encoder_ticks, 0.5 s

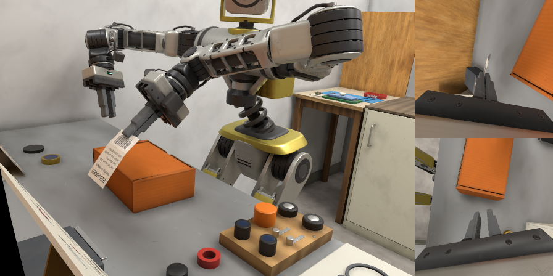R joints 93 68 -92 123 -79 66 -55, 384 -177 145, 11 43 -90, 93 26 24, 16. L joints 107 40 -111 127 -138 72 5, 490 110 179, 77 -6 -64, -63 6 -77, 0. Torso joints 330. Base. Camera 850 695 391, -67 -68 -30, -73 69 5
3108,2823,1003,3452,1150,2795,1422,16,3260,2501,791,3493,474,2872,2107,0,330,0,0,2048

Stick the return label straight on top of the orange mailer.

3067,2790,1016,3367,1206,2745,1295,0,3237,2264,849,3560,513,3075,2299,0,330,0,0,2048
